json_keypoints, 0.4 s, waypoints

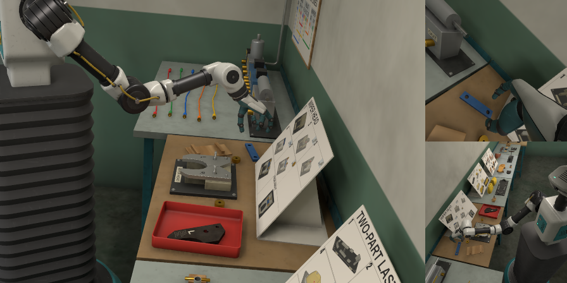R 650 -236 106, 1 1 -100, 97 -25 0, 59, tips 15 16 125, 24 75 126, 6 105 125, -10 40 66, -21 39 60. Base. Camera -197 -1526 764, 43 80 -42, 89 -44 9
{"arm": {"points": [649.2, -237.0, 226.2, 611.9, -225.9, 106.0, 688.3, -245.4, 106.4], "thumb": [15.4, 16.4, 124.7], "index": [23.5, 75.2, 125.6], "middle": [6.5, 105.4, 125.2], "ring": [-9.7, 40.2, 65.8], "little": [-21.1, 39.0, 59.8]}, "base": [0.0, 0.0, 0.000]}

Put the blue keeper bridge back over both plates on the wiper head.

{"arm": {"points": [675.5, -222.5, 182.3, 645.3, -212.7, 61.6, 710.6, -233.1, 63.0], "thumb": [15.5, 18.7, 124.7], "index": [23.6, 75.2, 125.0], "middle": [6.4, 88.1, 125.1], "ring": [-9.7, 40.2, 66.8], "little": [-21.3, 39.0, 60.1]}}
